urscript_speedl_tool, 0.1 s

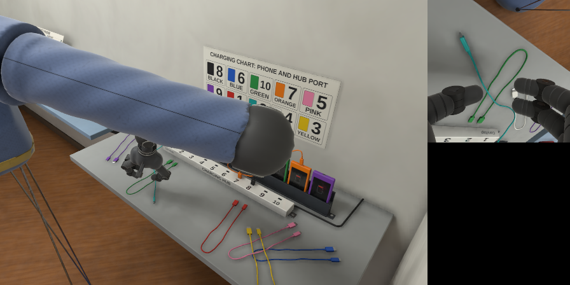R -246 732 904, -19 91 38, -95 -27 17, 39, tips 0 -32 159, 15 29 160, -15 29 160. Base. Camera 1661, 0 54 84, 100 -1 0

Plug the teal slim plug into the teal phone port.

speedl(in_tool([0.022, -0.029, -0.006, -0.13, 0.27, -1.84]), a=5)
rq_move(209)
set_thumb([0.000, 0.027, 0.003])
set_index([0.000, -0.014, 0.008])
set_middle([0.000, -0.034, 0.005])
set_base([0.000, 0.000, 0.00])
